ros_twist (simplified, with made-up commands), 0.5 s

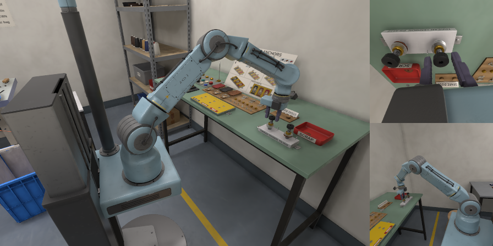R 664 -29 934, 0 -1 -100, -38 92 0, 36. Base. Camera 24 -607 1386, 29 81 -52, 93 -36 -3

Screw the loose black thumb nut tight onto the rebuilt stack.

twist: {linear: {x: 0.020, y: 0.030, z: -0.001}, angular: {x: 0.00, y: 0.02, z: 2.12}}
gripper: {position: 0.036}
cmd_vel: {linear: {x: 0.000, y: 0.000}, angular: {z: 0.000}}
